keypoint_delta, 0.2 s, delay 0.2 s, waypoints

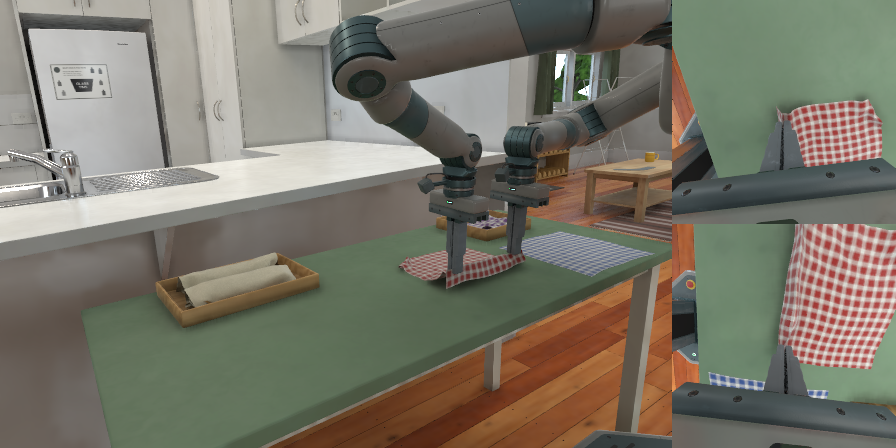R 419 362 1072, -2 100 3, -53 -4 85, 2. L 248 362 962, -2 100 3, -54 -3 84, 2. Base. Camera 413, -1 25 97, 100 5 0

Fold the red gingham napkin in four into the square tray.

R512514483502499498506501490 L512514483506501490502499498 B500500500
